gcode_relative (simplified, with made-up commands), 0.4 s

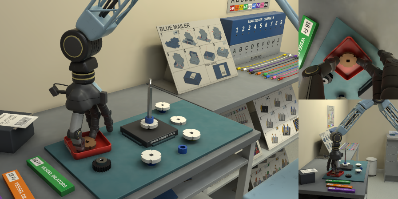R 683 234 37, 0 1 -100, 54 -84 0, 48, tips 0 -37 175, 30 95 176, 0 34 178, -30 95 176. Camera -60 639 505, 70 -60 -38, -65 -76 2

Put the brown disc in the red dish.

G91 G1 X0.6 Y0.4 Z1.0 A0.0 B0.0 C0.0 S48.7
M100 (thumb) 0.0 -17.4 3.9
M100 (middle) 0.0 24.2 6.4
